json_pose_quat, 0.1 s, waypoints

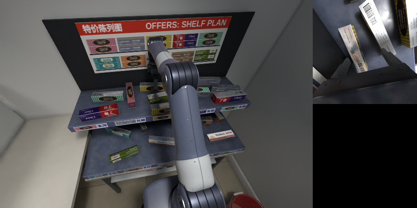R 663 36 369, -1 0 -100, -99 13 1, 96. Base. Head -10 46. Camera 22 140 840, 69 -12 -72, -17 -99 0
{"arm": {"position": [0.663, 0.036, 0.369], "rotation": [0.002, 0.661, -0.750, -0.004], "gripper": 0.096}, "base": [0.000, 0.000, 0.000], "head": [-0.170, 0.799]}

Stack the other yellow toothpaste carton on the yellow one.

{"arm": {"position": [0.676, 0.038, 0.371], "rotation": [0.000, 0.657, -0.754, -0.001]}, "head": [-0.164, 0.800]}
